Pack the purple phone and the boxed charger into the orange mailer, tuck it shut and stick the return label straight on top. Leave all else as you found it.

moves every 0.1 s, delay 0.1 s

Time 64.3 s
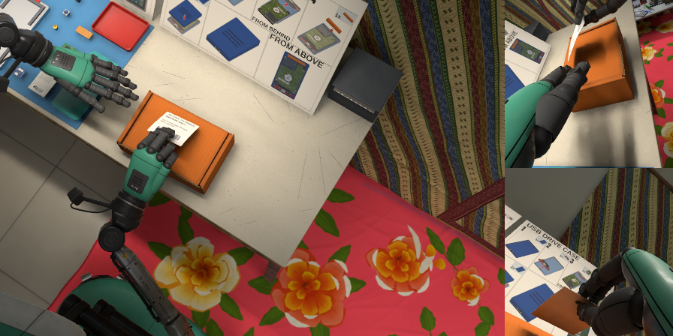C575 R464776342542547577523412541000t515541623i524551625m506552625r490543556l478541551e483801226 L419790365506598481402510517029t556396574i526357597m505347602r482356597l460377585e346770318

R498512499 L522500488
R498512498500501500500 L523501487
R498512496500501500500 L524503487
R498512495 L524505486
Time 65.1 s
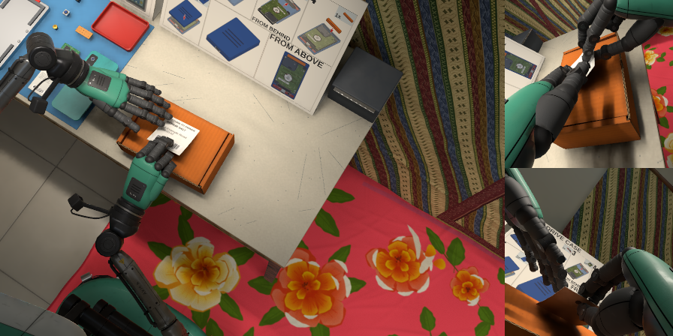C575 R462785340545547576523412541000t515541623i524551625m506552625r490543556l478541551e482802223 L437793356506598481402509517029t556396574i526357597m505347602r482356597l460377585e353774318

R499508499 L510514493
R500505499 L506514495
L502513497501500499500
L500513499
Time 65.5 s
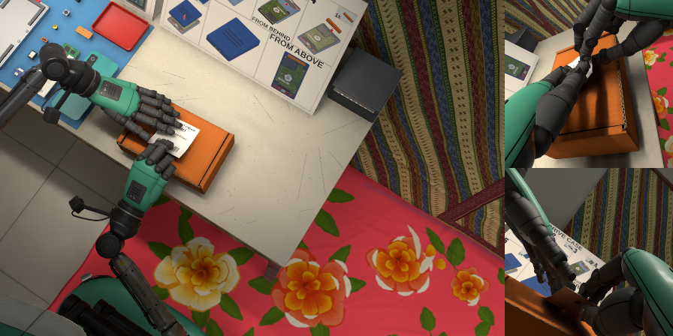C575 R462787339545547576523412541000t515541623i524551625m506552625r490543556l478541551e482802222 L440798353506598481402509517029t556396574i526357597m505347602r482356597l460377585e355777316

L499512500502501499500
L499512500
L499511499m499501501r500499500
L500511499r500499500
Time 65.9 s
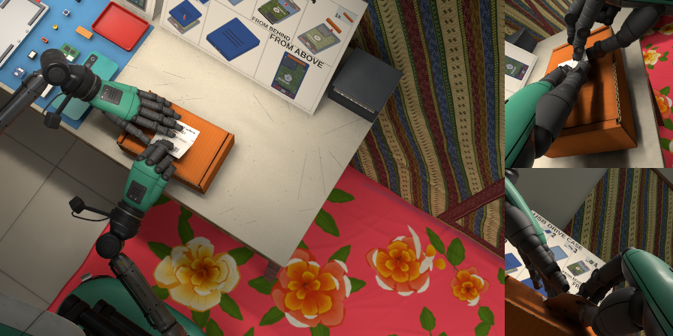C575 R462787339545547576523412541000t515541623i524551625m506552625r490543556l478541551e482802222 L440801353509598483402512518031t557396574i526356595m505345600r482354595l460377585e354778315

Lt498499500r500501502
L500508500501500503500i501502503m498504504r500503504
Lt497499501m498504505r500503504
Lt498500501i501503504m498505505r500503504
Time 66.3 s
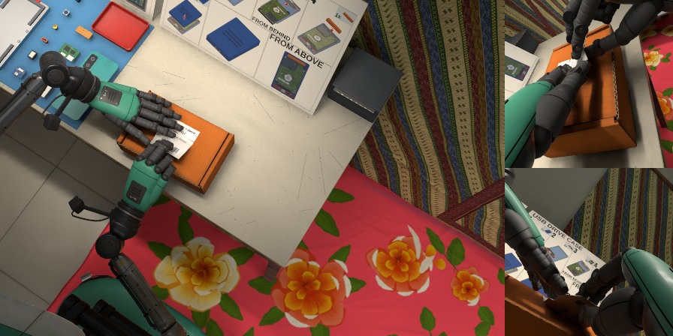C575 R462787339545547576523412541000t515540623i524551625m506552625r490543556l478541551e482802222 L440802353511598484403513518032t557396574i526355594m505344599r483352594l460377585e353779314

R500501500t500510497i498492497m500496498l500501500 Lt499500501m498504505
Rt500505498i499496498m500498499 Lt498500501i501504504m497505506
Rt501500500i500501500m499500500l500499500 Lt497499501i501504504m497504505r499503504
R500500500t500499500m500501500l500499500 L499507500501501504500t497500501m497506507
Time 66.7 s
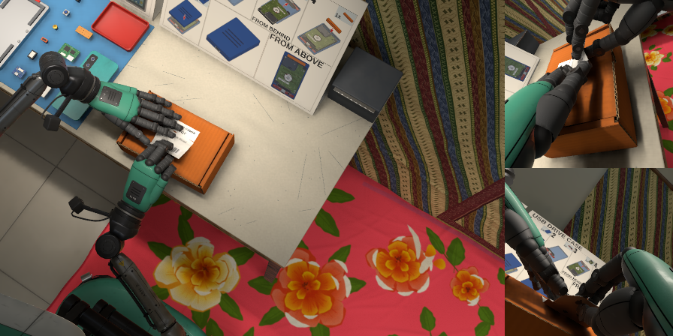C575 R462787339545547576523412541000t515540623i524551625m506552625r490543556l478542551e482802222 L441802353511598484403514518032t558397574i526355595m505345599r483353595l460377585e353779314

Rt500499500i500502500m500502500 Lt495499501i501504504
Rt500499499i500503500m500503500 L499507500502501504500i502504504m497506507r500505505
Rt500499499i500504500m500504500 L499507500502501504500t495498500i502504505m498507507r500505505
R500500500t500495499i500509500m500507500r500498503l501500501 L499507501502501504500i502503504m498507507
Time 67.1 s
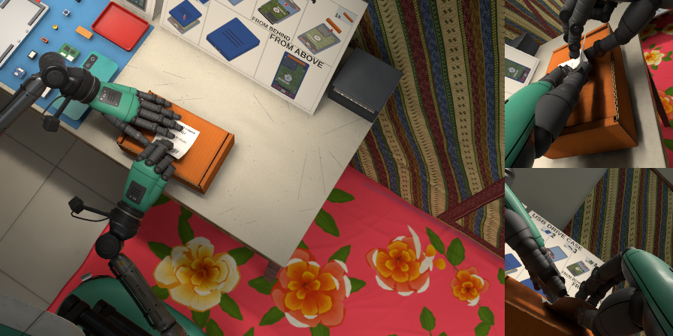C575 R462787339545547576523412541004t515535624i524553625m505554625r490543556l478541551e481802222 L441802353512598486403514519031t557397575i526357597m504345600r481354596l460377585e353779314

R500500499t500494500r500497504l501499505 Lt495498500m498507508r501505505
R499500498t500495500m501505501r500498506l501499504e503499501 L499507500501500504500t494498500
R498501496t500497500 Lm499507508r501505505
R497501495l500499504 Lr501505505
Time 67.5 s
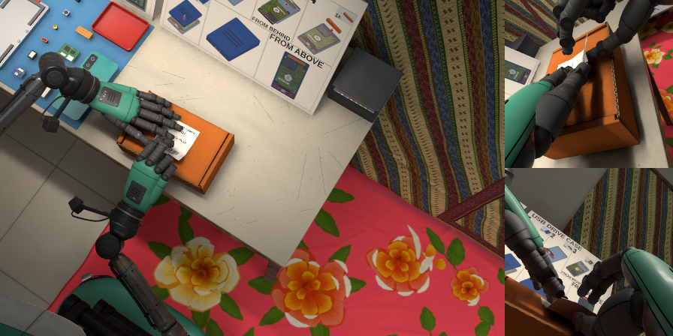C575 R462787339545547576523412540018t515528624i524561625m506561625r490540561l478540555e482802222 L441802354512599488403515521030t555397575i528358598m504345601r482355597l460377585e353779314

R496501494r500500502l500499504 Lt496498499i500501502r501505505
R497501495t500502500r500500502l500499504 Lt497498499m498507508r501506506
R497502495t500504501r500500502 L499508500500500505500i499499499m498508508
R497501493r500500502 Lt501500500i499497497
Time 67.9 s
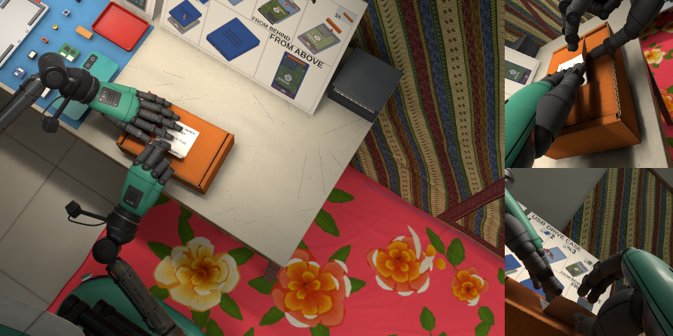C575 R461787337545547576523412541018t515529624i524562625m506562625r490540564l478539559e482802221 L441802353512599488403515521027t551394574i528358600m505346601r483356598l460377585e353779314

R496501491r500500502 Lt502501500r500506506
R495500491 Lt504501500
R495500492 Li500498498
R497501494 Lt502501500r500506506
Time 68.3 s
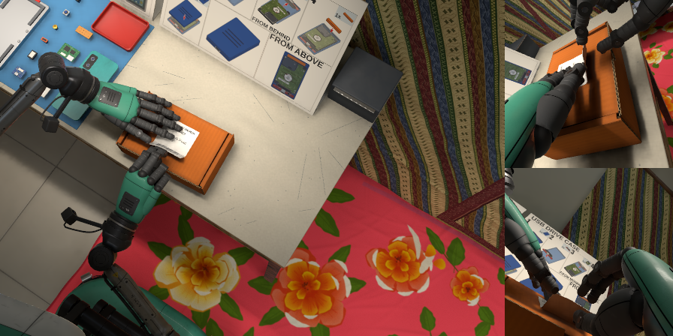C575 R459786333545547576523412541015t516532625i524562625m506562625r490540566l478539560e482803219 L441802354512599488403515521028t553395574i527357598m504346601r483356598l460377585e353779314

Lm498508508
Lt501501500r500506506
Lt502501500i500501501
Lt501500500r500506507
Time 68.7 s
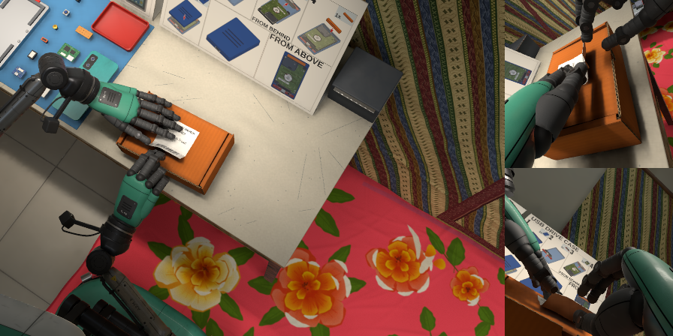C575 R458786332545547576523412541015t516532625i524562625m506562625r490540566l478539560e481804218 L441802353512599489403514521030t554396574i527355595m504346601r483356598l460377585e353779314

Lt502501500m498508509
Lr500505506
Lt503501500r500504504
R500502502 L499508500t501500500
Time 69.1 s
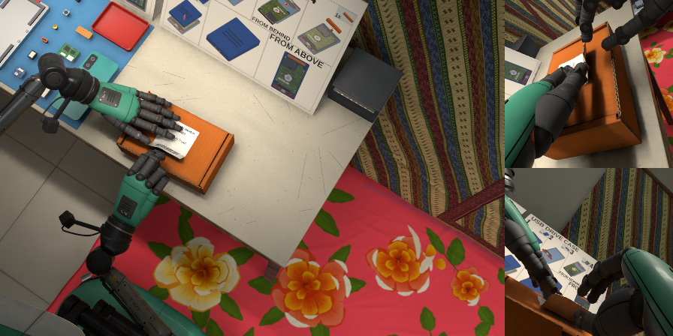C575 R458786332545547576523412541015t516532625i524562625m506562625r490540566l478539560e481804218 L441802354512599489403515521030t554396574i527356596m504346602r483356598l460377585e353779314

Lm498508508r500503504
Lt502501500
Lr499503504
Lt501500500r499502503
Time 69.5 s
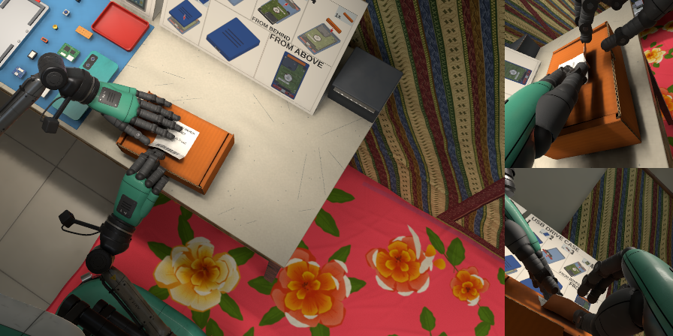C575 R458786332545547576523412541015t516532625i524562625m506562625r490540566l478539560e481804218 L441802354512599489403514521030t555396574i527356596m504346601r483355598l460377585e353779314

R501501500 L499507500t500499500m498509509r499503504
R499499495 L499503500r499503503
R496497489500499501500 L499498499500500504500r499504504
R492494483500498501500 L498495496502501501500r499502502
